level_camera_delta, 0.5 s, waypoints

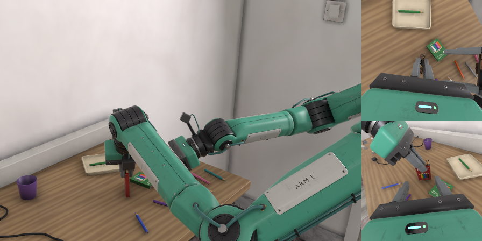R -54 578 1016, -87 41 -28, -30 0 95, 71. L -123 580 1003, -8 88 46, 98 -1 19, 9. Camera 1448, 2 39 92, 100 -4 0

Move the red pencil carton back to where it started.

R500500500 L439484501500521501498
